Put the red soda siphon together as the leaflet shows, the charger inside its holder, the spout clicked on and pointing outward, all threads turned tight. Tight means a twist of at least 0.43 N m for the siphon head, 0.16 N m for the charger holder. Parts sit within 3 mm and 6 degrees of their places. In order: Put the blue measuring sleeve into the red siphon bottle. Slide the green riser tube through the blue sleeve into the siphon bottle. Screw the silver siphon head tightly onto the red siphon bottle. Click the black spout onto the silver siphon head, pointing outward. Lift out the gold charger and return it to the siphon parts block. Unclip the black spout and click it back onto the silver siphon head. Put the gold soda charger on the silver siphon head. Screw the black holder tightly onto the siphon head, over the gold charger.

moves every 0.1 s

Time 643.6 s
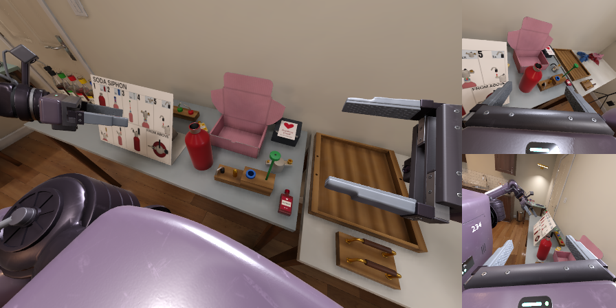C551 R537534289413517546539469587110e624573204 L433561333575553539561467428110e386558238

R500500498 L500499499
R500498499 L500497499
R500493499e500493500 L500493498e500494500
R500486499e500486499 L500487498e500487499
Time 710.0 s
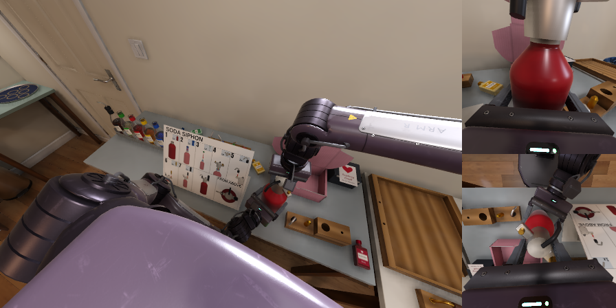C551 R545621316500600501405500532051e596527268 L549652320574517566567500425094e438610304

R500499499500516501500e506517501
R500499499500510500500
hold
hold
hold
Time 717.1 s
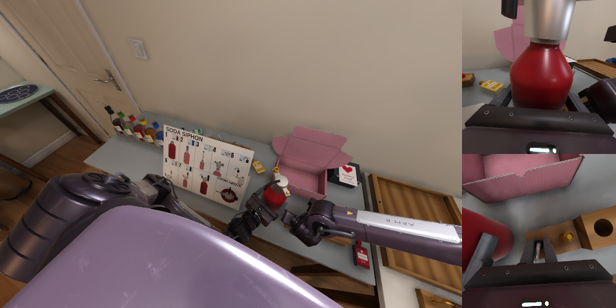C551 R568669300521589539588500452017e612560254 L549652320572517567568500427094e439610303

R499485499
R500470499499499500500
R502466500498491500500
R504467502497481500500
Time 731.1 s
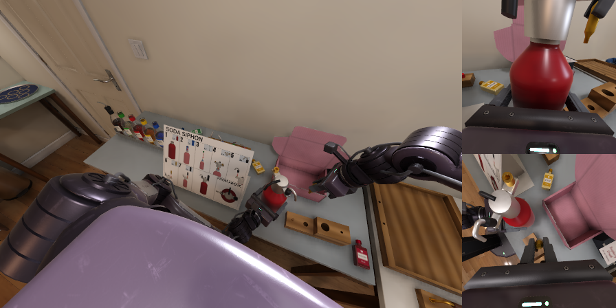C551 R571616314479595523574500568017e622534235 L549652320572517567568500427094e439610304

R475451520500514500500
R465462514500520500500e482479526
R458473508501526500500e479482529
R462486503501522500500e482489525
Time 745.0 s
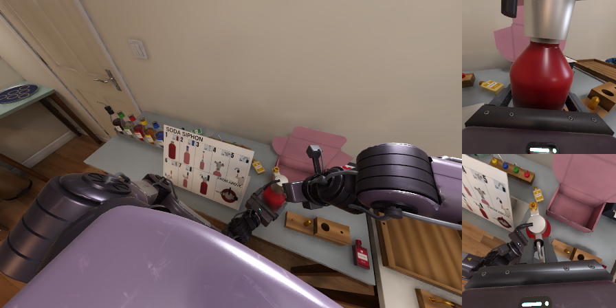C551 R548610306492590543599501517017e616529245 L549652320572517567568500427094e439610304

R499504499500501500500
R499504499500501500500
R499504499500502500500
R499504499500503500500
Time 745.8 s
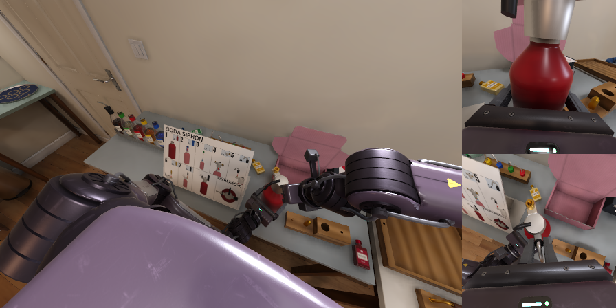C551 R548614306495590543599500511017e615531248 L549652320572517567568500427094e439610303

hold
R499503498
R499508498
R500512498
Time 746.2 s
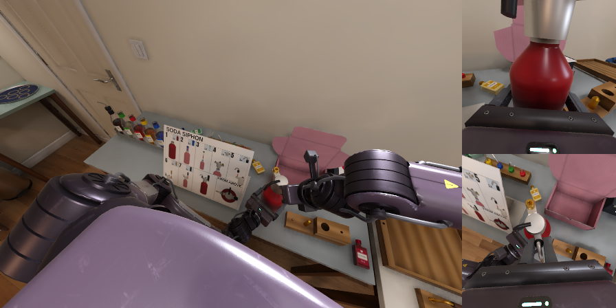C551 R548615307495590544599500511017e616531248 L549652320572517567568500427094e439611304

R500517499
R500517499
R500516499
R500509499e498500503
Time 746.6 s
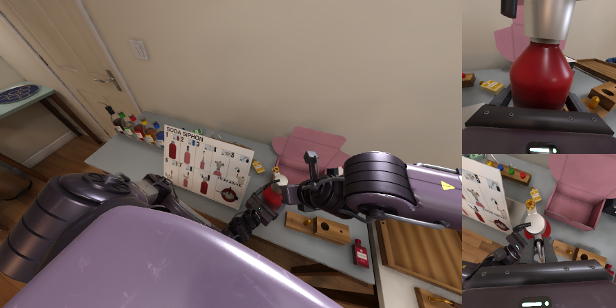C551 R548615308495589545599500511017e616532249 L549652321572517567568500427094e439610305

R500502499
R500498499
R500495498
hold
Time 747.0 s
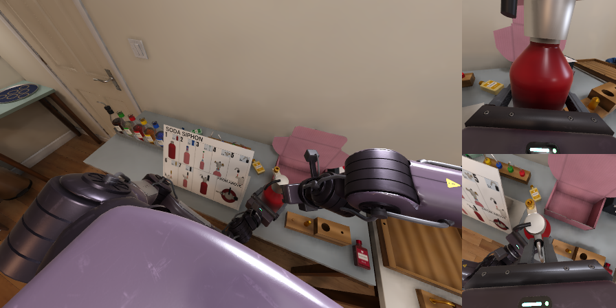C551 R548614306495590543599500511017e615530247 L549652320572518567568500427094e439610303

R499495497500500500500
hold
hold
R499498498
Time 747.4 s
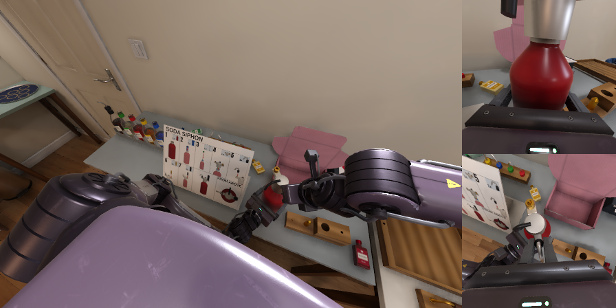C551 R548614306495590543599500511017e615530248 L549651320572517567568500427094e439610303

R499499499500500500519
R499499498
hold
hold
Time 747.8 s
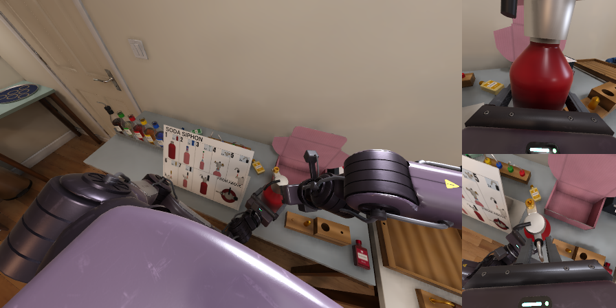C551 R548615306495590543599500511027e615530248 L549652320572517567568500427094e439610303

hold
hold
R500497500
R499486500
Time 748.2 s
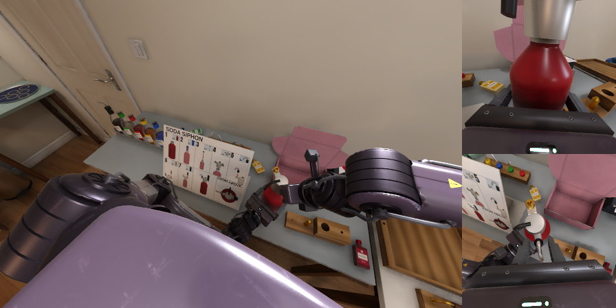C551 R548613306495590543599500511036e615530247 L549652320572517567568500427094e439610303

R501473500500500500514
R512468503499498500500
R525473506499495499500
R538492507498488498500
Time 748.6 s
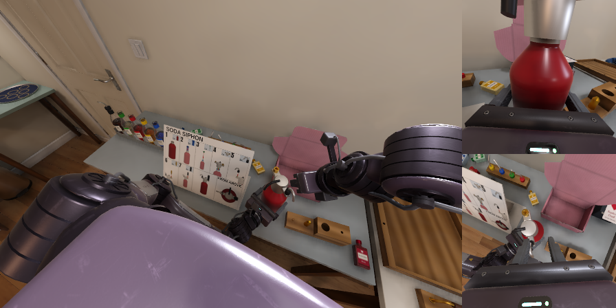C551 R555602309493591542599499517044e618526240 L549652320572517567568500427094e439610304

R545514505496480497500e517515467
R542533499495474497500e514520473
R534544493496471497500e511521479
R524550486497469498500e508521485
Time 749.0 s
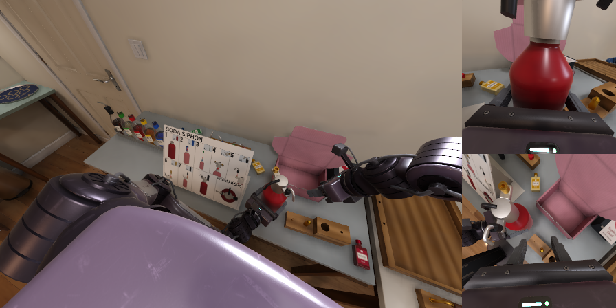C551 R572617308483594531584498553050e624533228 L548652320572517567568500427094e438610303

R517552481497469498500e506519491
R512553479498473499500e503520497
R509552480499478500500e502519500
R506546482500483500500e501515502
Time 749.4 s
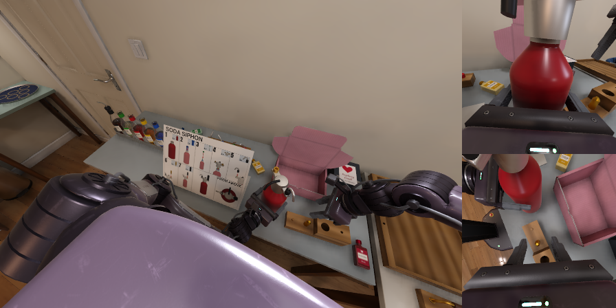C551 R578641299473594519559500581050e626542225 L548652320572517567568500427094e438611303

R504537485500488500500
R502526489500493500500
R501516492500496500500
R500507496
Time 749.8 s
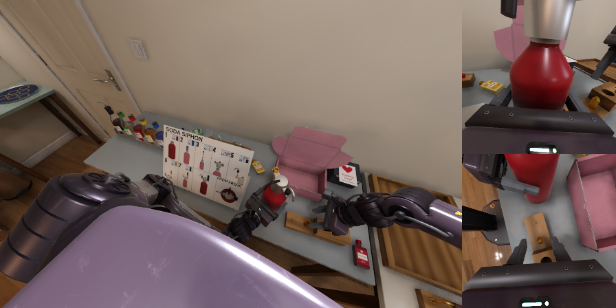C551 R579651295471594516550500587050e626547225 L548652320572517567568500427094e438610303

hold
hold
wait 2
R499511500500499500492
R500523500
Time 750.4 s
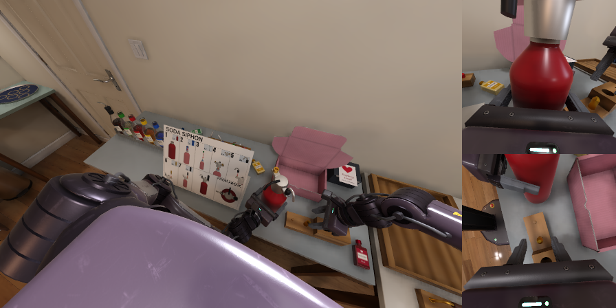C551 R579653295471594516550500587050e626548226 L549652320572517567568500427094e439610304

R500526500
R499524500
R499520499501500500491
R499514499
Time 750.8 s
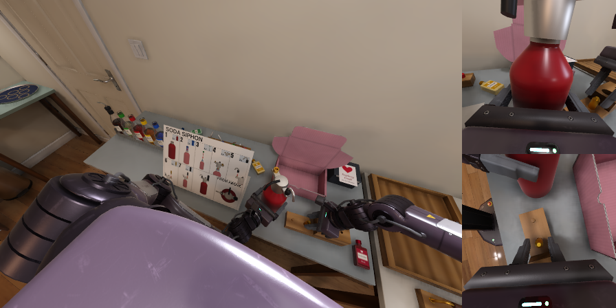C551 R579663295471594516549500587036e625553229 L548652320572517567568500427094e438610303

R499507499
R499502499
hold
R499499500500500500492
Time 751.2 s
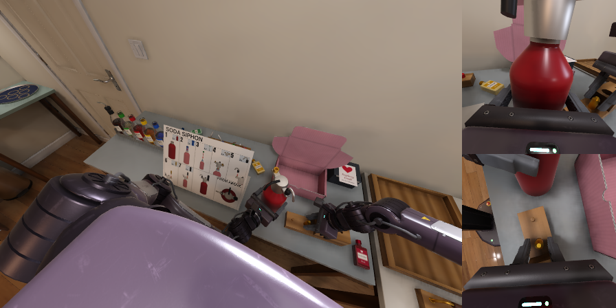C551 R579666295471594517549500587035e625554230 L548652320572517567568500427094e439610303

hold
R499499499500500500492
hold
R499499499500500499492
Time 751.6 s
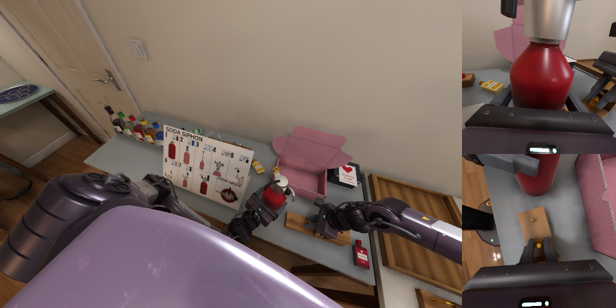C551 R579666295471594517549500587019e625554230 L549652320572517567568500427094e439610303

hold
R499499500500500500500
hold
R499499499500500500493
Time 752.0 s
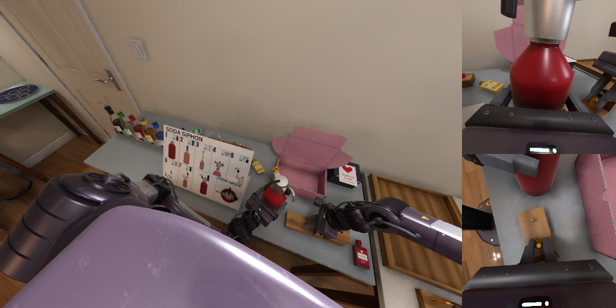C551 R579666295471594517549500587017e625554230 L549652320572517567568500427094e439610303

hold
hold
R500485499
R499470500
R496460506500502500500
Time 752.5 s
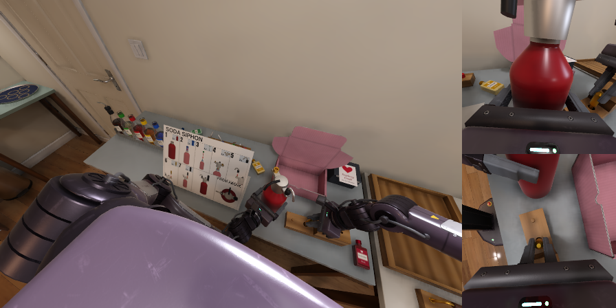C551 R579660295471594517549500587016e625551228 L548652320572517567568500427094e438610303

R493456512499504500500
R490451520499506499500e497478510
R488448525499507499500e495477515
R486447526499508499500e494478516
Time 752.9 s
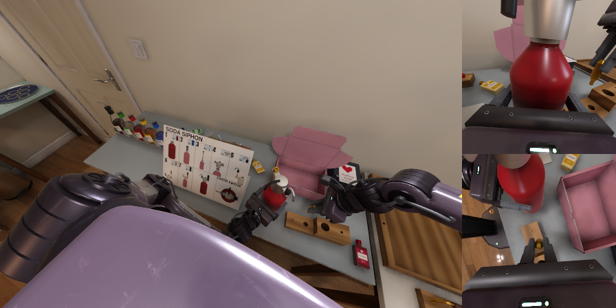C551 R576639304473595518557500582016e625542230 L549652320572517567568500427094e439610304

R486447526500509500500e491478518
R485447525500509500500
R484448523500510499500
R479450520499516499500
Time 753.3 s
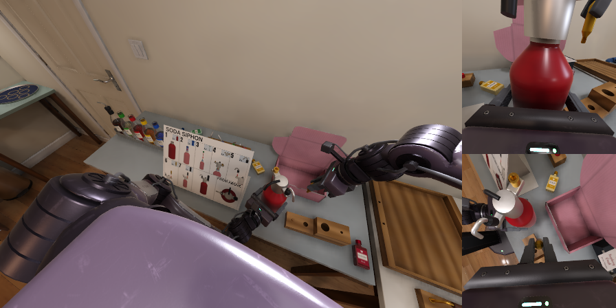C551 R570616315477595521568500573016e621533237 L549652320572517567568500427094e439610303

R473453517500522500500
R468461513501527500500
R467471509501530500500
R468484504501524500500
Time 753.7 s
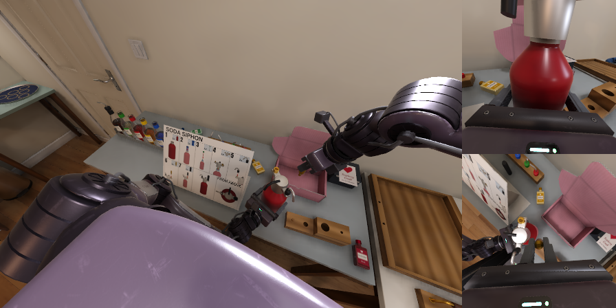C551 R557599321487595529591500542016e614525246 L549652320572517567568500427094e439610303

R472493501501515501500e484491519
R477497498501509501500
R482499497501506500500
R487500497501504500500
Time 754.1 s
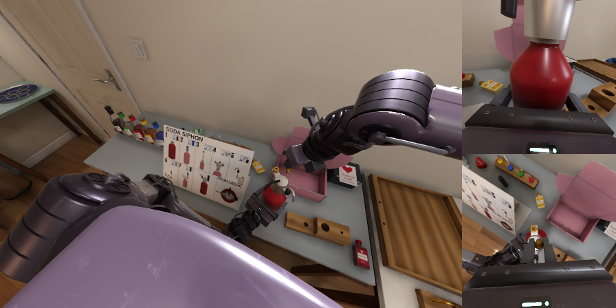C551 R548597321491594532596500527016e609522253 L549652320572517567568500427094e439610303

R491500498
R494500498500501501500
R496499498
R497499498500501500500
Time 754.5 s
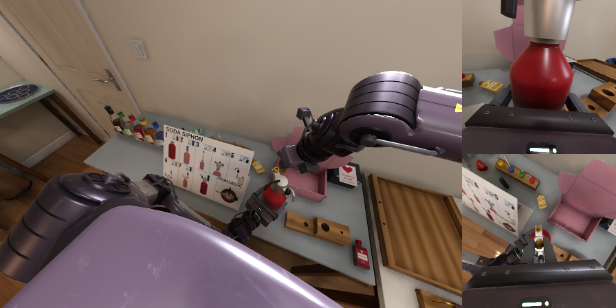C551 R544598321492594532597500524016e608522254 L549652320572517567568500427094e439610303

hold
hold
hold
R498501505500495500500
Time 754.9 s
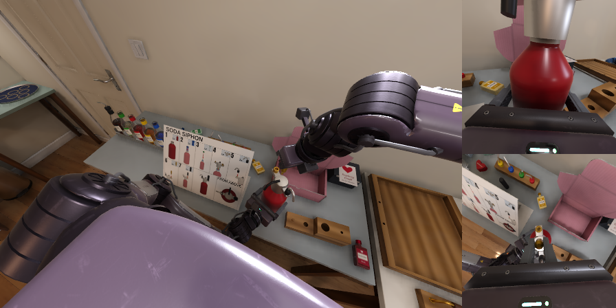C551 R544598321492594532597500523016e607522255 L549652320572517567568500427094e439610303

R496502510500490500500
R495503513500489500500
R495503513500489500500
R496502510500491500500
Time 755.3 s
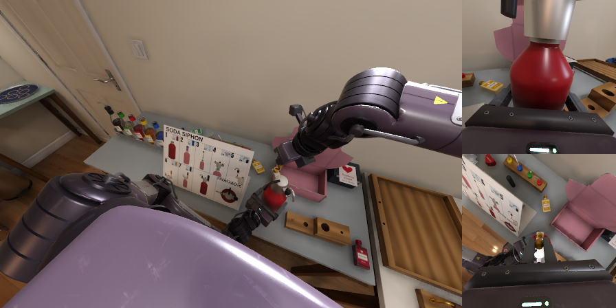C551 R542599326487594530592500538016e606523257 L549652320572517567568500427094e439610303

R497502505500494500500
R498503501
R499504499
R500505499
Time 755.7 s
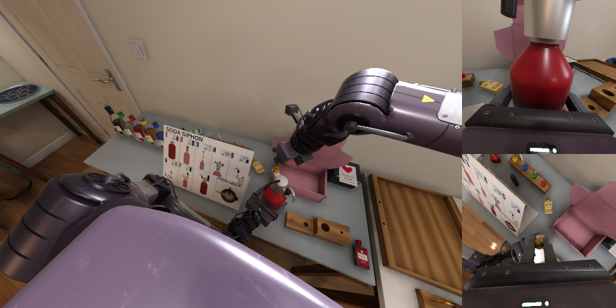C551 R541601328486594530590500543016e605524258 L549652320572517567568500427094e439610303

R500505499500501500500
R500504499501505500500
R500503499501509500500
R500502498500511500500
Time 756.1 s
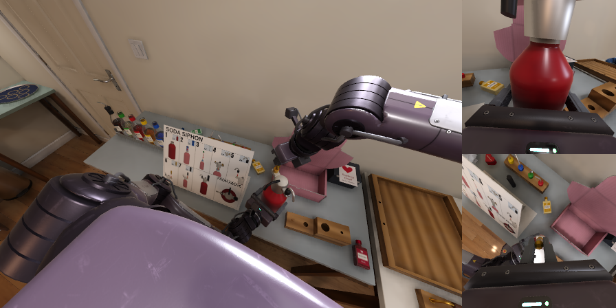C551 R541603328488594531593500537016e605525259 L549652320572517567568500427094e439610303

R500502499500510500500
R499503499500508500500
R499504499500506499500
R500503498
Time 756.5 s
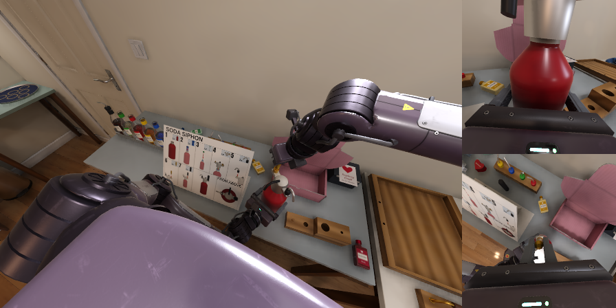C551 R541605328492594532597500525016e603526261 L549652320572517567568500427094e439610303

R500501498500501500500
L500499499
hold
R499500499500500500517 L500499499500500500517
